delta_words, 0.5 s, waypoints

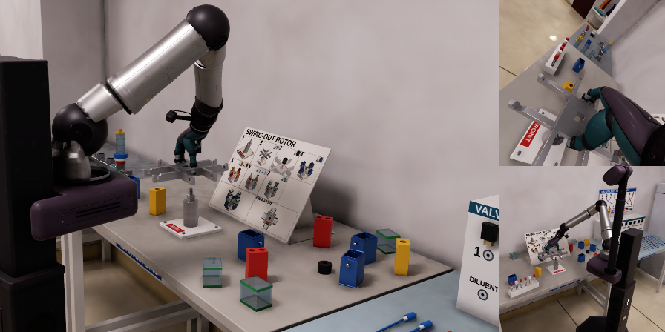R -172 402 1664, 1 100 1, -51 0 86, 74, tips 15 3 125, 24 91 125, 6 92 125, -10 43 56, -22 41 51. Base. Camera 589, 1 23 97, 100 -3 0

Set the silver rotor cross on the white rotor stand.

R right 16 down 30 near 28 ccw 6 close 15t502538495i499479499m500481497r500499500l501499501
